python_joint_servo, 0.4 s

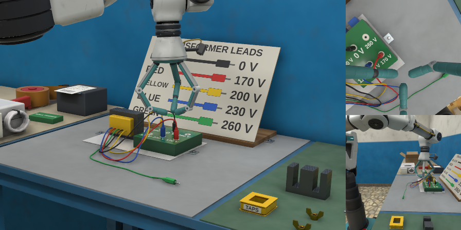R joints 105 13 -117 64 -71 80 21, 619 -20 91, -3 -11 -99, -90 -43 8, 21, tips 0 -17 167, 15 8 167, -15 9 167. Torso joints 337. Camera -420 -819 432, 77 59 -24, 61 -79 2
arm.servo_j([1.830, 0.222, -2.041, 1.124, -1.245, 1.395, 0.362])
arm.gripper.move(0.021)
arm.move_thumb(0.000, -0.017, 0.167)
arm.move_index(0.015, 0.008, 0.167)
arm.move_middle(-0.015, 0.009, 0.167)
torso.move(0.337)

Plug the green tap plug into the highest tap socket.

arm.servo_j([1.894, 0.134, -2.173, 1.398, -1.322, 1.580, 0.551])
arm.gripper.move(0.022)
arm.move_middle(-0.016, 0.008, 0.168)
